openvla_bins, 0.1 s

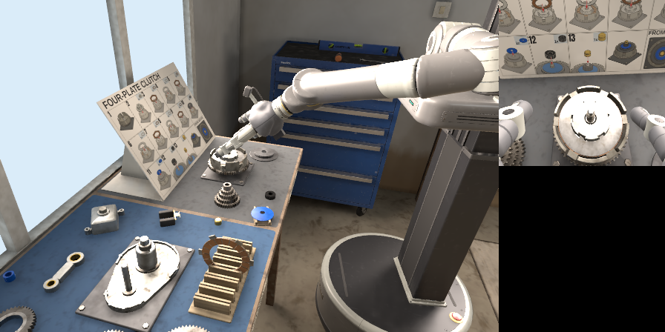R -52 -70 1023, -75 46 48, 31 -41 86, 118, tips 0 -72 176, 30 124 157, 0 70 178, -30 123 159. Camera 570, 4 -86 -51

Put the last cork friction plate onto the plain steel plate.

128 129 120 118 138 126 211 128 128 128 128 128 128 128 128 128 128 128 128
